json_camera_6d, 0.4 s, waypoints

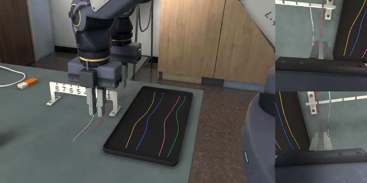R -51 -24 784, -2 90 43, -96 -15 26, 11. L -96 44 640, -2 90 43, 96 14 -25, 11. Base. Camera 1215, 2 -90 -43
{"right": {"position": [-0.051, -0.024, 0.784], "rotation": [-0.296, 0.408, -0.864, -0.955, -0.148, 0.257], "gripper": 0.011}, "left": {"position": [-0.096, 0.044, 0.640], "rotation": [0.287, -0.408, 0.867, 0.958, 0.144, -0.250], "gripper": 0.011}, "base": [0.000, 0.000, 0.000]}

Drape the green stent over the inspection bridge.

{"right": {"position": [0.088, 0.001, 0.742], "rotation": [-0.425, 0.384, -0.819, -0.905, -0.205, 0.373], "gripper": 0.011}, "left": {"position": [0.040, 0.079, 0.577], "rotation": [0.354, -0.398, 0.847, 0.935, 0.167, -0.312], "gripper": 0.011}, "base": [0.000, 0.000, 0.000]}
